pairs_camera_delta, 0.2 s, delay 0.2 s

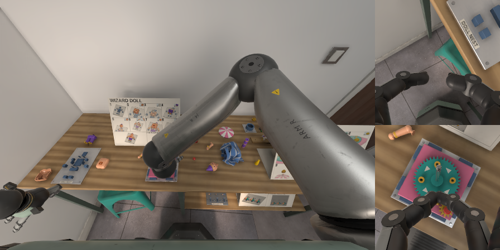R -120 179 603, -21 25 95, 87 -40 30, 0, tips 0 -7 144, 23 92 138, 0 2 146, -23 93 137. L -596 316 532, -36 43 83, 58 -59 56, 20, tips 0 20 129, 23 -103 129, 0 -18 130, -23 -103 129. Base. Head 0 46. Camera 676, 0 -69 -72

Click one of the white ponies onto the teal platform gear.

R: position x=-1 y=-7 z=-5 thumb thumb_x=+0 thumb_y=+13 thumb_z=-7 index index_x=+0 index_y=-2 index_z=+1 middle middle_x=+0 middle_y=-20 middle_z=-12 ring ring_x=+0 ring_y=-8 ring_z=+6 | L: position x=+0 y=+0 z=+0 grip=+1 thumb thumb_x=+0 thumb_y=+1 thumb_z=+0 index index_x=+0 index_y=+0 index_z=+1 middle middle_x=+0 middle_y=+0 middle_z=+0 ring ring_x=+0 ring_y=+0 ring_z=+0 | base forward=+0 left=+0 turn_left=+0.0
